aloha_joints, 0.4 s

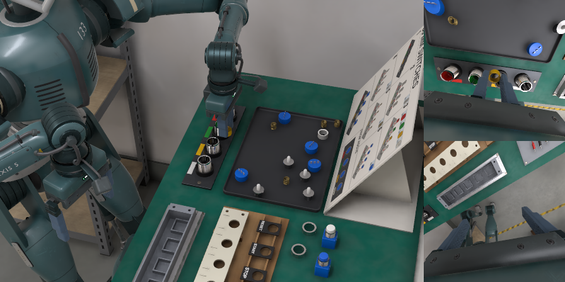R joints 107 59 -84 116 108 -104 60, 379 -243 240, 0 0 -100, 0 -100 0, 110. L joints 64 59 -67 126 79 -98 76, 364 228 75, 1 1 -100, 21 -98 -1, 24. Torso joints 389. Base. Camera 1076 -783 1195, -44 58 -68, 82 57 -4
[1.121, 1.025, -1.167, 2.200, 1.376, -1.715, 1.329, 0.22, 1.874, 1.029, -1.470, 2.029, 1.879, -1.820, 1.048, 1.00, 0.389, 0.000, 0.000, 0.000]

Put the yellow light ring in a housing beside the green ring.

[1.103, 0.963, -1.188, 2.268, 1.352, -1.732, 1.452, 0.20, 1.874, 1.029, -1.470, 2.030, 1.879, -1.820, 1.048, 1.00, 0.389, 0.000, 0.000, 0.000]
